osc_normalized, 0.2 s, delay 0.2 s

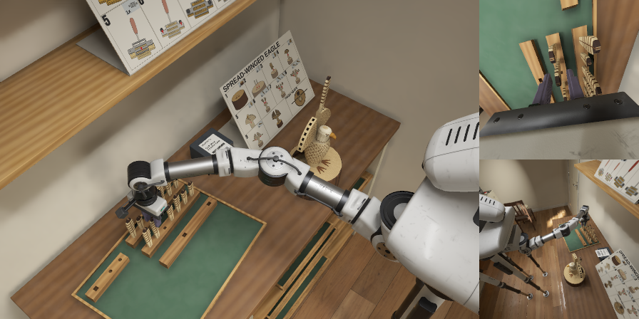R 863 285 982, 0 0 -100, 99 11 0, 28. Base. Camera 176 717 2209, 39 -49 -78, -79 -61 -1

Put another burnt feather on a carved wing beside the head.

[0.000, 0.001, -0.067, 0.000, 0.000, 0.000, 0.49, 0.000, 0.000, 0.000]
